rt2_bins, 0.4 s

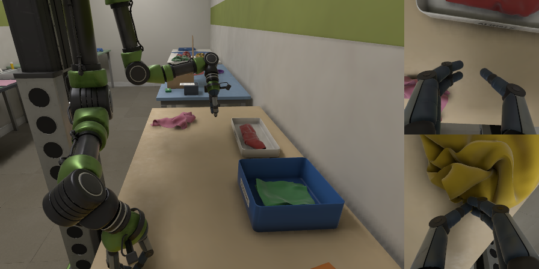R 218 -531 26, 1 -1 -100, -89 -45 0, 0, tips 0 -7 145, 12 1 146, -12 5 146. L 473 251 121, 9 0 -100, 0 -100 0, 30, tips 0 24 146, 12 -23 147, -12 -23 147. Base. Camera 352 -929 524, 5 91 -40, 100 -5 0

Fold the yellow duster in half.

0 142 125 173 116 121 131 255 128 128 128 128 128 128 128 128 128 128 128 128 128 128 128 193 128 128 128 128 128 128 128 128 128 128 128 128
